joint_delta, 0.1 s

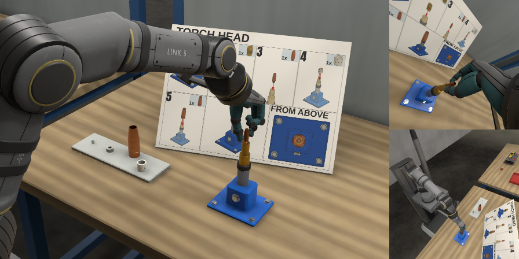R joints 47 19 38 96 -22 33 14, 555 -125 175, 0 -1 -100, 97 -25 1, 5, tips 14 27 105, 13 53 105, 5 37 61. Torso joints 530. Base. Camera -166 -500 660, 71 49 -51, 57 -82 2

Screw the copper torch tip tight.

R500500500500500500500498t491503500i509498500m500500500 B500500500
